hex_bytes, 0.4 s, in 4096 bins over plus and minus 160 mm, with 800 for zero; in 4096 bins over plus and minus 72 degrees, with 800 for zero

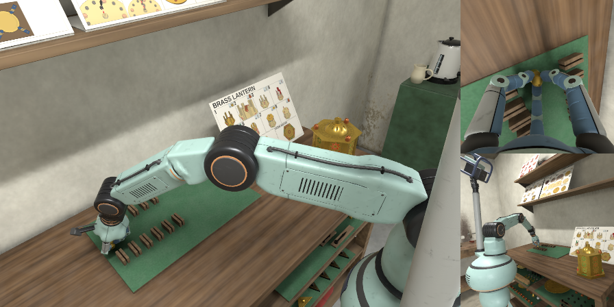R -396 746 634, -34 91 22, 8 -21 97, 13, tips 0 -14 146, 12 7 146, -13 7 146. Base. Camera 1587, -3 57 82, 100 5 0

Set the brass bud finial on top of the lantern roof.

84F830739800800800FFB80081B7E97F47EA7EF8297EB7E5800800800
